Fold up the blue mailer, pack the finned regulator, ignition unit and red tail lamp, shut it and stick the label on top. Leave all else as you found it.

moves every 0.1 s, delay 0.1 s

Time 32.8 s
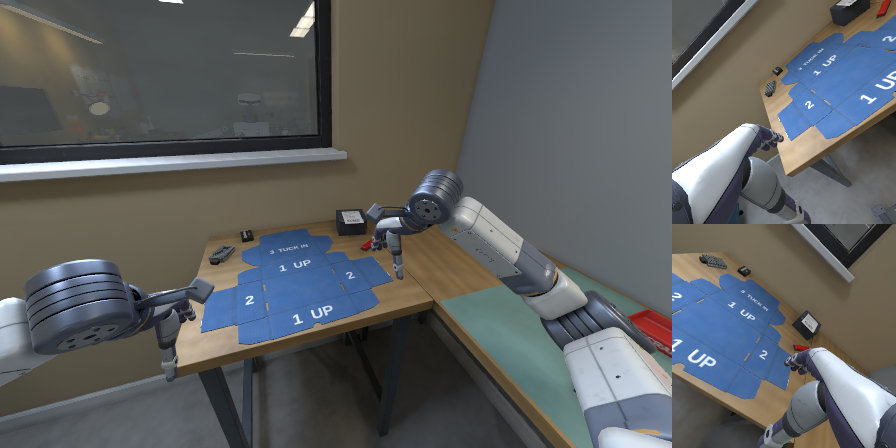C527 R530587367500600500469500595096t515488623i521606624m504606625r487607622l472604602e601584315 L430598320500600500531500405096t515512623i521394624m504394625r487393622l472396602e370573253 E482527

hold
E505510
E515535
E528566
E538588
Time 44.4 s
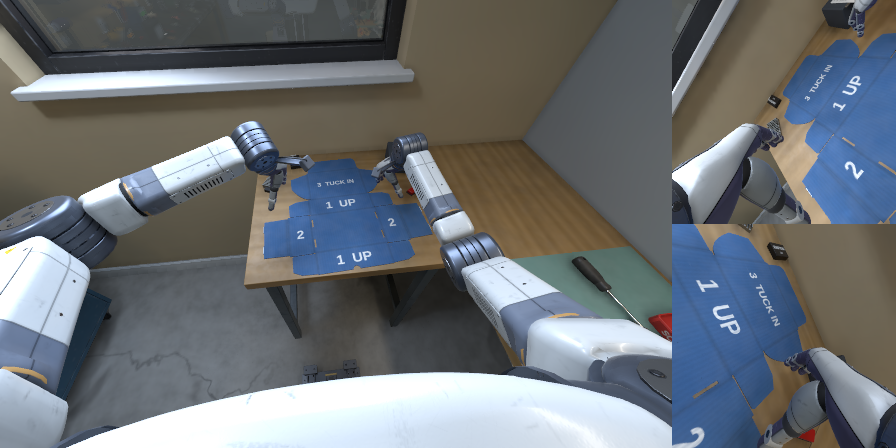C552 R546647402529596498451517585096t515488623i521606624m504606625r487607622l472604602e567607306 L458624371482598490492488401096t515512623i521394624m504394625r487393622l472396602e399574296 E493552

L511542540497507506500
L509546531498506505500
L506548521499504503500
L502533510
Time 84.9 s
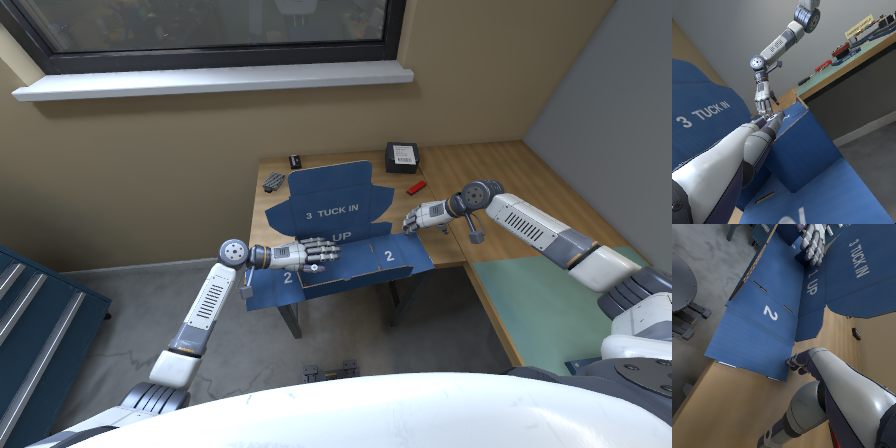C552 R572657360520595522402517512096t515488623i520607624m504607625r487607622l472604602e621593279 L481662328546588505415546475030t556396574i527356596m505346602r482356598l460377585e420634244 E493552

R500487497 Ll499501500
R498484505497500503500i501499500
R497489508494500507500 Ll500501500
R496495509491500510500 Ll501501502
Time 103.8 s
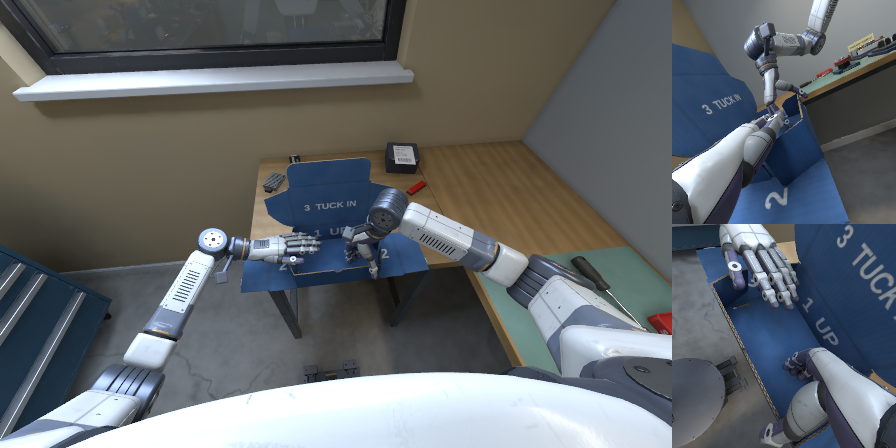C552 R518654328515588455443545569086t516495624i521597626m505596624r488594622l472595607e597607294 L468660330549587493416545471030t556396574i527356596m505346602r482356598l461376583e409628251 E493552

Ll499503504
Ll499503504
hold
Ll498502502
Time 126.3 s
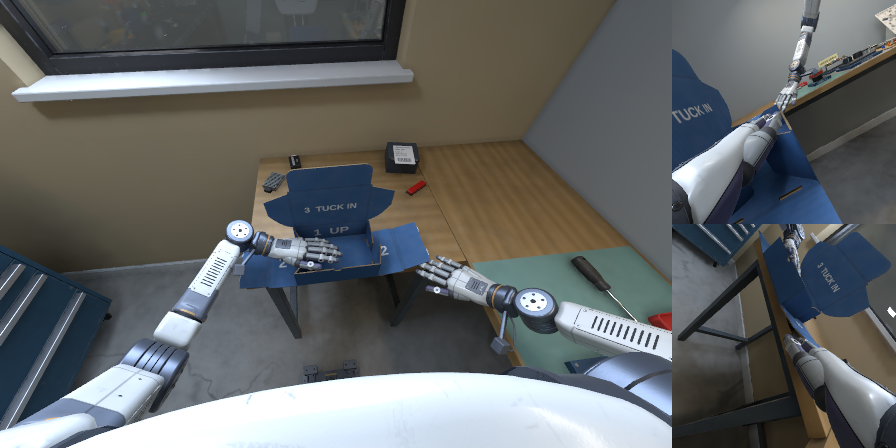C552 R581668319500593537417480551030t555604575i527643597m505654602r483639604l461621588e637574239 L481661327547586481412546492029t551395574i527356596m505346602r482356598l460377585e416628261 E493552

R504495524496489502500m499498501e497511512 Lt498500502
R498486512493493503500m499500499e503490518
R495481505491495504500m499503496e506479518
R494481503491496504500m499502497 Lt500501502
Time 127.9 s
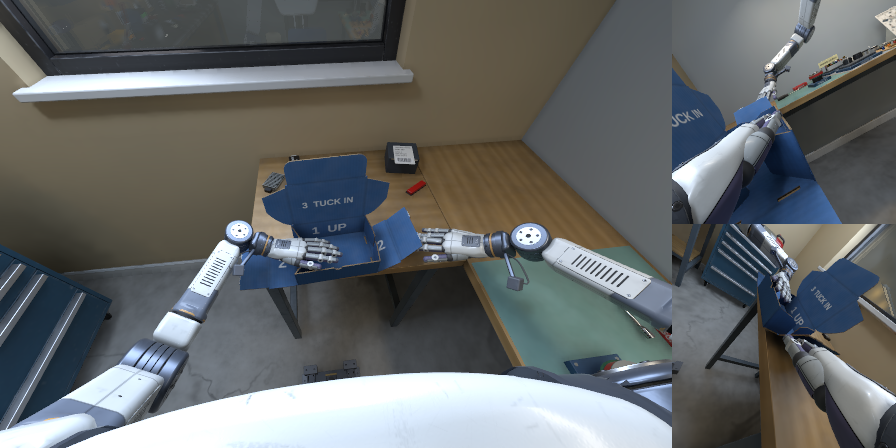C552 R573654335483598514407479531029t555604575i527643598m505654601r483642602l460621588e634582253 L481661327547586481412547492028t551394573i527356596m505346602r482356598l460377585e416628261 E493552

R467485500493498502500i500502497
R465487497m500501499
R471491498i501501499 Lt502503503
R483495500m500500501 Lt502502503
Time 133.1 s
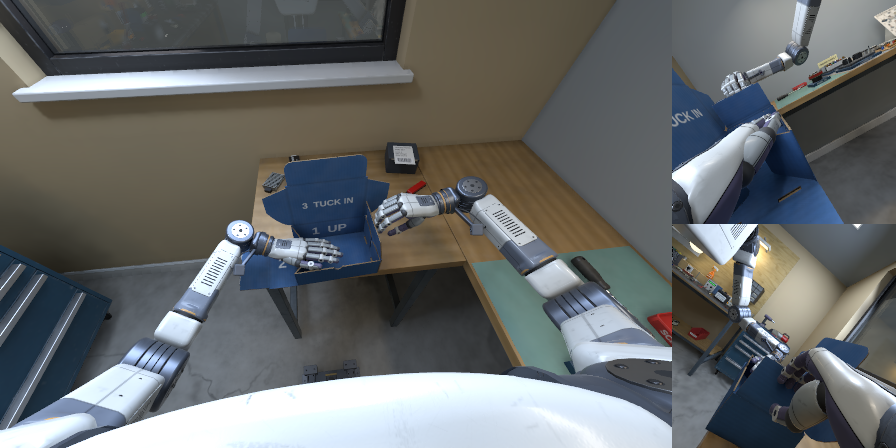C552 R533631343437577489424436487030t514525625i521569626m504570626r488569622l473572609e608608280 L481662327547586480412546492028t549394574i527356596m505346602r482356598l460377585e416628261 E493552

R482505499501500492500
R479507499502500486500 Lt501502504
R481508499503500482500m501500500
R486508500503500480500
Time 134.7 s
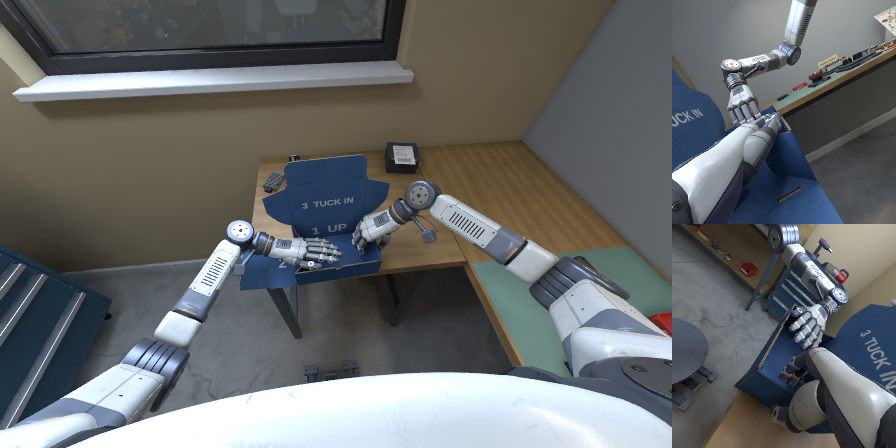C552 R525654341496600499402496482031t514524625i521570626m504570626r488569622l473572609e604604290 L481661327547586480412546492028t549394574i527356596m505346602r482356598l460377585e417628261 E493552

Rm500498500 Lt502502503
R500502502i500498500 Lt501502503
Rt501504500r500497500l500498500
R499502502500499497500t501506500i500499500m500499500r500494500l500495500
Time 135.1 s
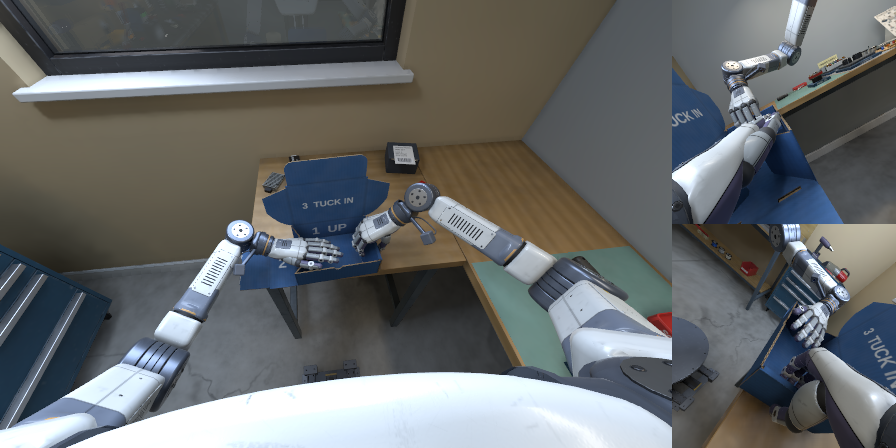C552 R525654341496600500402496482031t514524625i521570626m504570626r488569622l473572609e604604290 L481661327547586480412546492028t549394574i527356596m505346602r482356598l460377585e417628261 E493552

R499503502501498493500t500506500r500494500
R498503502502497490500t500502499i500498499m500499499r500498499l500495500
R498503502502497490500t502518494i500489497m500494498r500496498
R497503502501498491500t504532486i499482494m500490496r500495498
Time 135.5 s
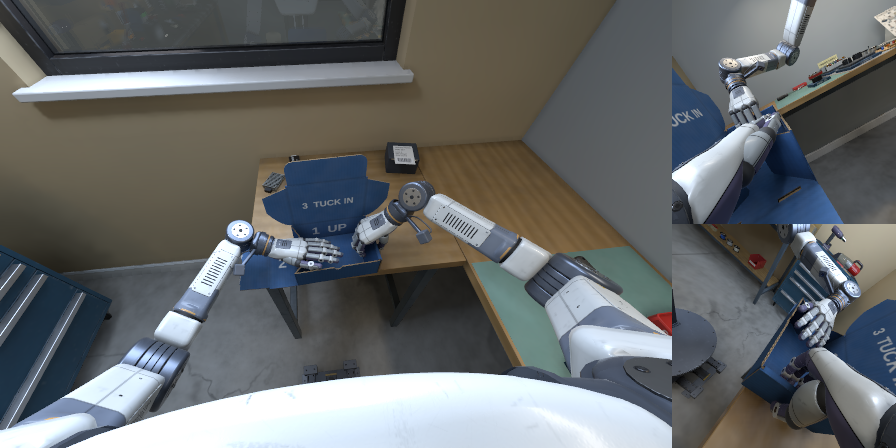C552 R525655341506600502402506480024t515529624i521568625m504569625r488566622l472566609e603603292 L481661327547586480412546492028t549394574i527356596m505346602r482356598l460377585e417628261 E493552

R497502502501498493500t505539480i499478492m500489496r500495499
Ri499479493
Rr501496499
R497501501t504536481i500483494m501494498r500496499
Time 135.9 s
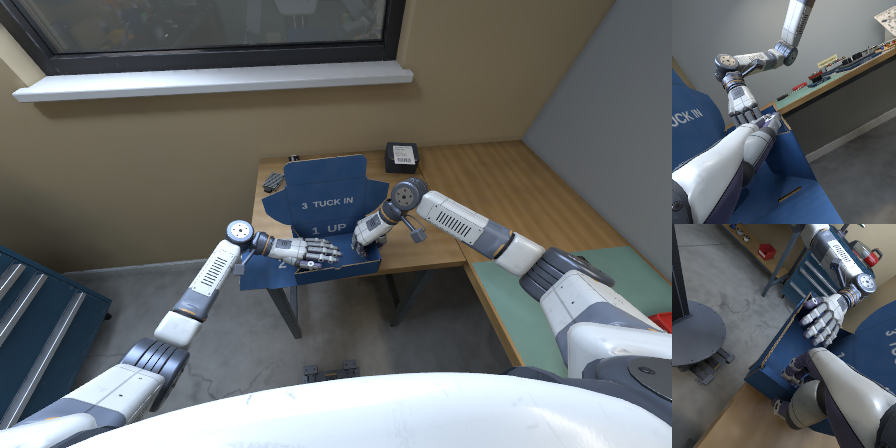C552 R525655342514599503404514478013t516534623i520562624m504562623r488561620l472565609e600603294 L481661327547586480412546492028t549394574i527356596m505346602r482356598l460377585e416628261 E493552

Rt505535482i500483494m501494499l500498500
R495499500499500504500m500495499r500498500l500497500
R497499501497500510500i499485494m500495499l500497500 Lt502502504
R499500501496499515500t504532483r500498500 Lt501502504
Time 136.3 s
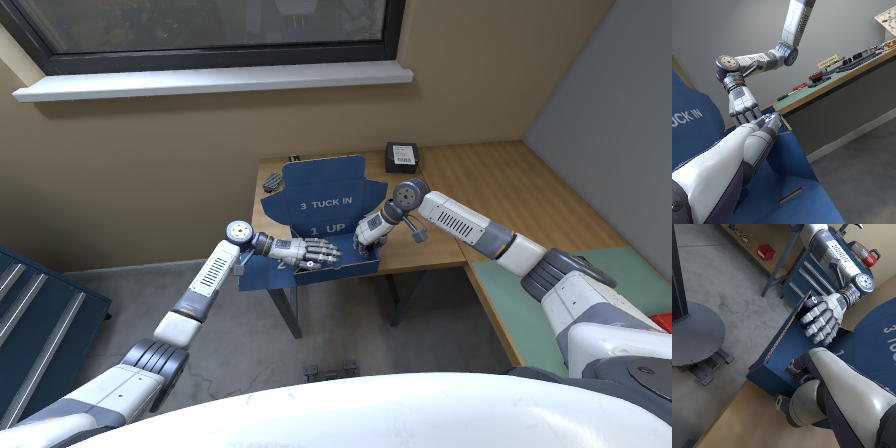C552 R526655342511599503403511478004t516539622i521558623m504559623r488558620l472563609e601603294 L481661327547586480412547492028t549394574i527356596m505346602r482356598l460377585e416628261 E493552

R499500501496499516500i499484494r500497499
R499500501496500516500i499484493
R499500501496500517500t504530483m500494497r501496499
R500500501496500517500t504530484i499483492 Lt503503503
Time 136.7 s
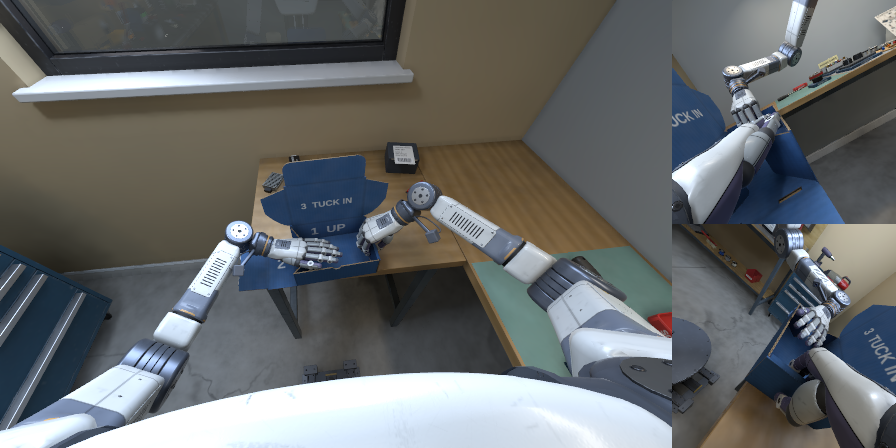C552 R526655342490600498403490478003t515541621i521559624m504559624r487559621l472561609e603605290 L481661327548586481412547492027t548394574i527356596m505346602r482356598l460377585e416628261 E493552

R500500502496500516500r501495498
R499499502497500512500
R498499502t504528485i499482492m501493497r500494497l500497499
Lt502502504
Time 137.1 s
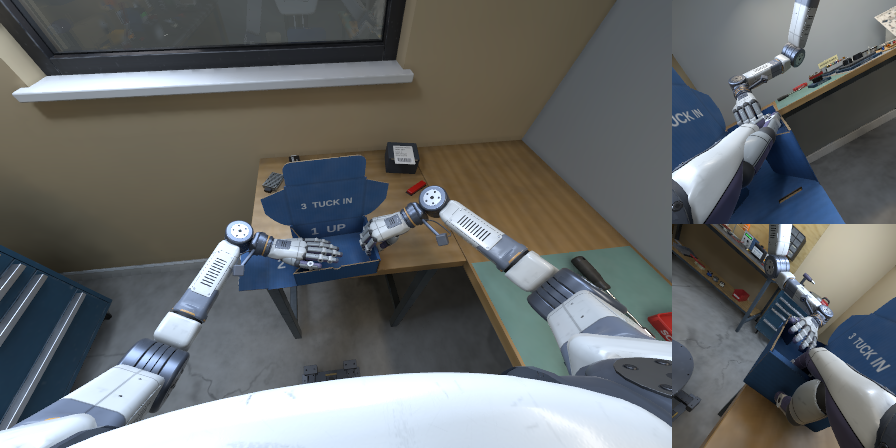C552 R527655342473596493407472478003t515542621i521560624m504560624r488560621l472562610e604607286 L481661327548586481412547492028t549394574i527356596m505346602r482356598l460377585e416628261 E493552

Lt501502504
hold
hold
R496504502500501499500
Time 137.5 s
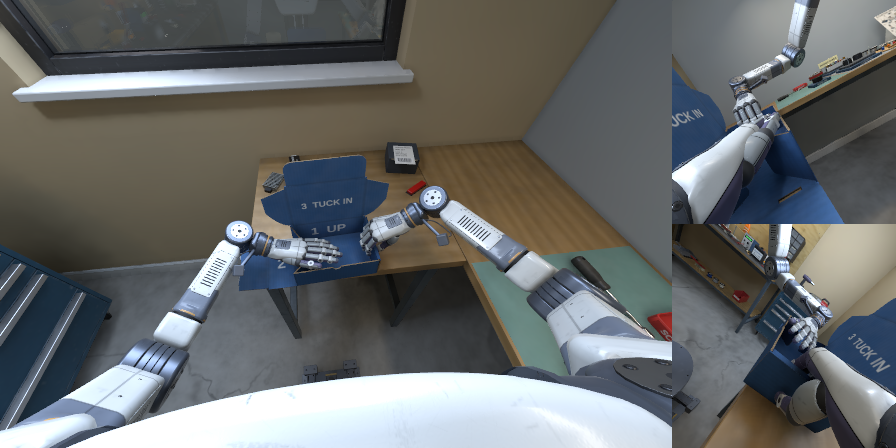C552 R527655342473596493407472478003t515542621i520560624m505560624r487559621l472562609e604608286 L481661327548586481412547492027t548393574i527356596m505346602r482356598l460377585e416628261 E493552

R496510502501501496500t504527486r501493497l501498499 Lt503503504
R495515501502501494500
R495519501501501493500 Lt504504504
R496519501t505529483i500482492r500496499
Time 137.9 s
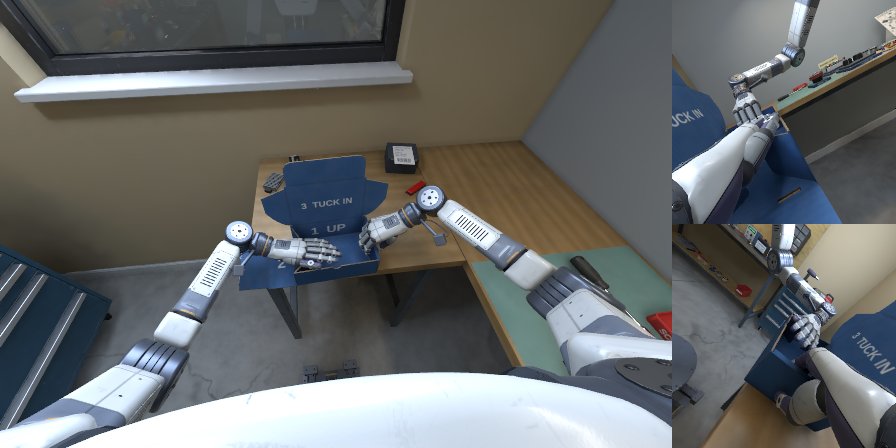C551 R527656343478598496405478477003t516542621i520560624m505560624r488559621l473561609e603607288 L480662328548586481412547491027t547393574i527356596m505346602r482356598l460377585e416628262 E493552

Lt506504504
R497516501 Lt508505504
hold
Lt507505504
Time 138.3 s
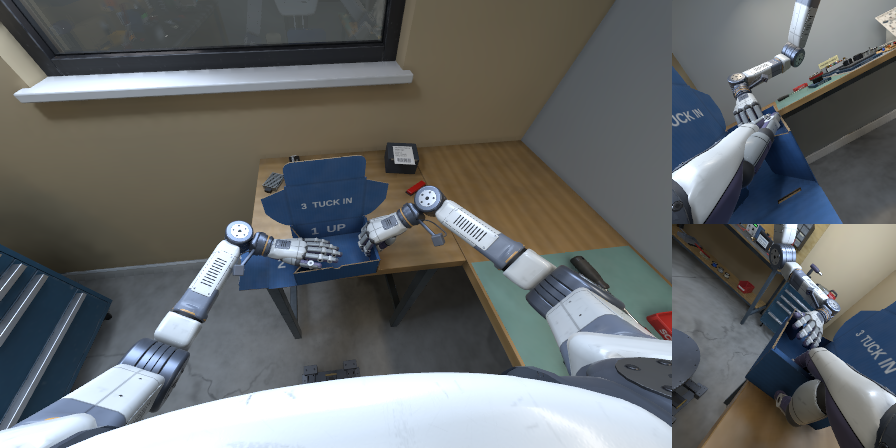C551 R527657343481598497405480477002t517543620i522560624m505560624r487560621l473561609e603607288 L481662328548586480412547491027t548394574i527356596m505346602r482356598l460377585e416628262 E493552

hold
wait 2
R496510500t501515494i499491497m500496499r500498499l500499500
R495504500t500501500i500499500m500499500r500499500l500500501
R495501501499500499500t500498500i500502500m500502500r500502500l500502500
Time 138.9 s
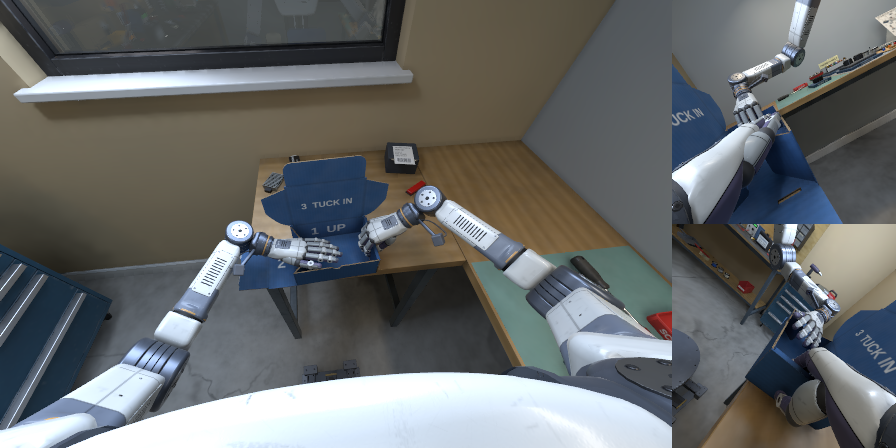C551 R527657343481598497405481477003t517542620i522560624m505560624r487560621l473562609e603607288 L481661328548586480412547491028t549394574i527356596m505346602r482356598l460377585e416628262 E493552

R496499501t500497500i500504500m500504500r500504500l500503500
R497497501500500499500t500493500i500507500m500507500r500508500l500508500
R498496501t499489502i500506501m500505501
R499492502500501499500t499487503i500503501
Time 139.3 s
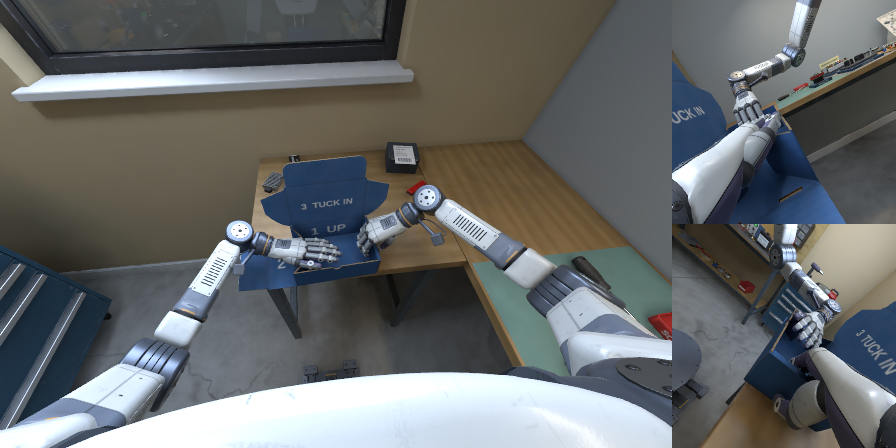C552 R526656341482598496404482477014t516536621i522565624m505565624r487564621l473566609e604607287 L481662327548585479412547490028t550394574i527356596m505346602r482356598l460377585e417628261 E493552

R500486502500502498500t499493503i499501501m499501501r500502500l499502500e507491503 Lt505504504
R501473503500504495500t499498501m499501500 Ll500500501
R501462503501506493500 Lt504504504
R503462502501508490500m500501500
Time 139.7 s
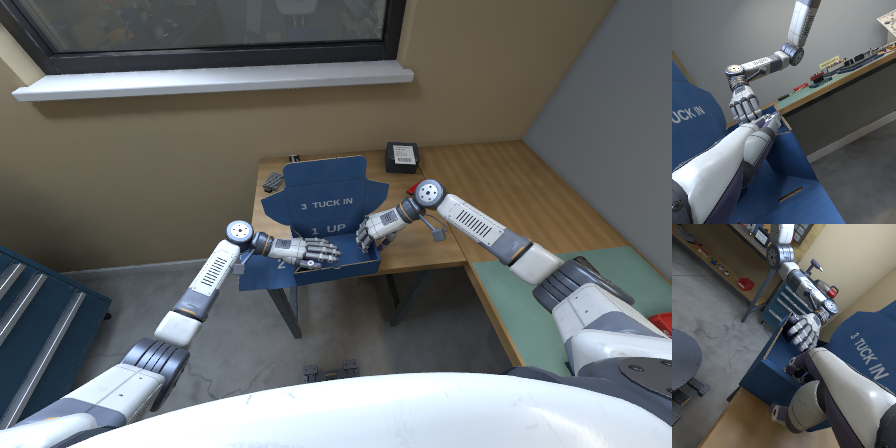C552 R527650342486599497403485480028t515525624i521568626m504568625r487569621l473571609e606603288 L481661327548585479412547490028t550394574i527356596m505346602r482356598l460377585e417628261 E493552

R506472499500510489500
R507489498499509491500
R506503498499506495500 Lt503503504l500503503
R504512500 Lt502503504l500500499
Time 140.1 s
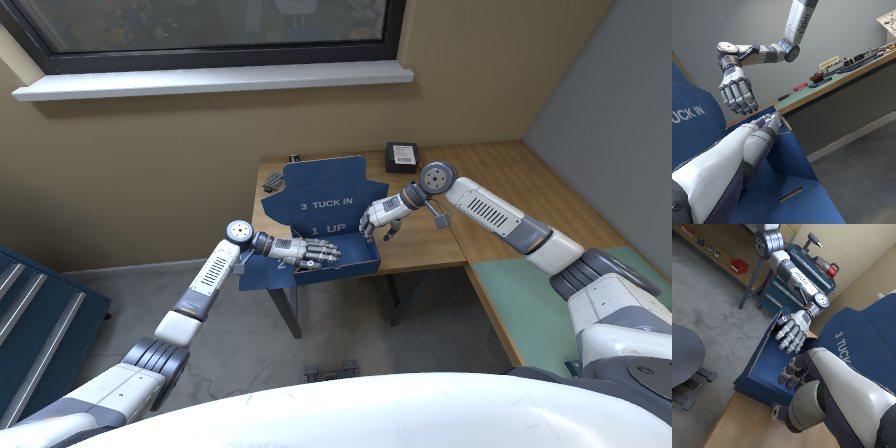C552 R529638341499600499400499492027t515526624i521568626m504568625r487569621l472571609e610597290 L481661327548585479412547490028t550394574i527356596m505346602r482356598l460377586e417628261 E493552

R502514501500501500500
R500515501 Lt502503504
R502517501 Lt502503504
R503520502m500503503 Lt501502504
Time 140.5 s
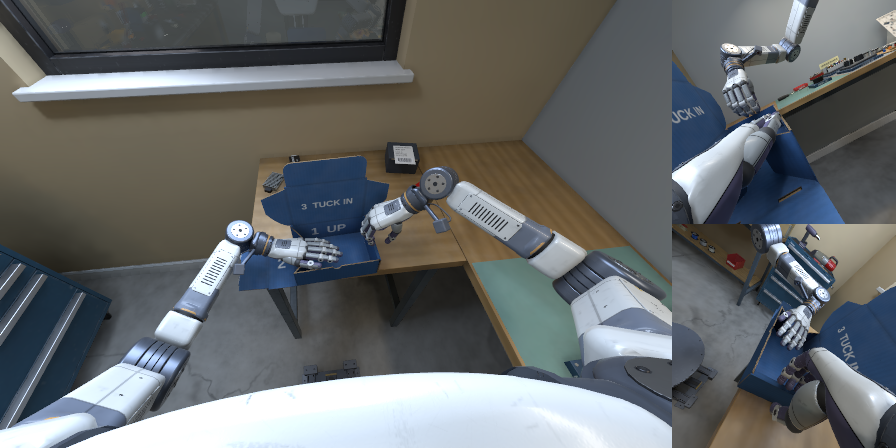C552 R530641341499600499400499494026t515526624i521568626m504566623r487569621l472571609e611598289 L481662327548585479412547490028t549394574i527356596m505346602r482356598l460377585e417628262 E493552

R505523502
Rm500505506r501501501
Rm499507507 Lt503503504
Ri500500499m499509508r500503502 Lt504504504
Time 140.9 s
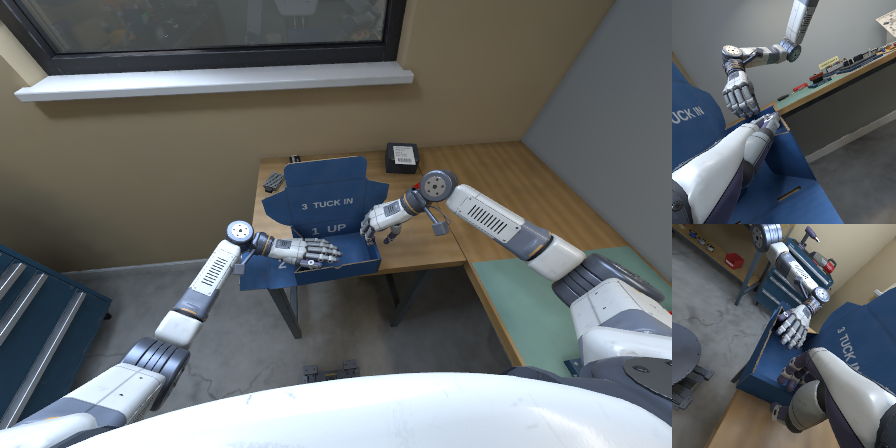C551 R530642343497600501400497494025t515526624i521568626m505563620r487567620l472571609e611599289 L481662328548585479412547491027t547393574i527356596m505346602r482356598l460377585e417628262 E493552

Rm499510509r500503503 Lt504504504l500501501
Rm499511509r500504503 Lt505504504
Rt500499500m499513509 L499509500l499500500
Ri500500501 L499499500
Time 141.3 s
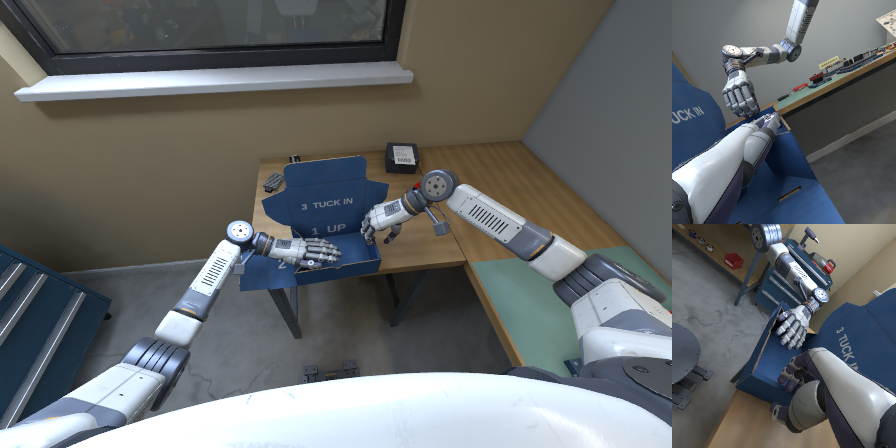C551 R530641343497600501400497494025t515526624i521568625m504563622r488567622l472571609e611598289 L481662328548585479412547490027t548394574i527356596m505346602r482356598l460378586e417628262 E493552

R505523501m498514509r500504501 L496488500502500501500t505504504
Rm498515509r500505501 L489478501503499501500l501500500
R505523501m498516509 L476477503505497502500t506502500
R504524501m498517509r500506502 L462486504507495503500t504499497
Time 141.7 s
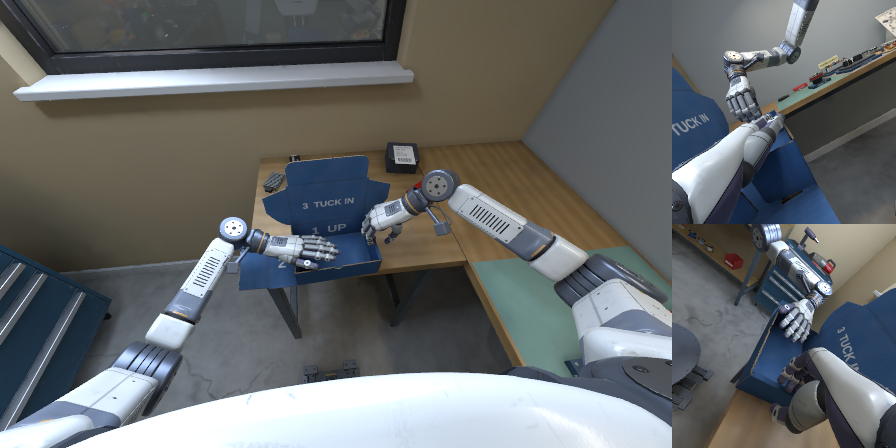C551 R530641342497600501400497494025t515525624i521568626m504562622r488568622l472571609e612598289 L478655327546587482411545491031t552397578i527356596m505346602r482356598l460378585e415627260 E493552

R504524501r500501500 L452494504509494505500
Rm498523510r500498499 L448496504509493505500
Rm498525511r500497499 L448497503509493505500
Rm498528511 L448497502508493506500t500500499l500501501
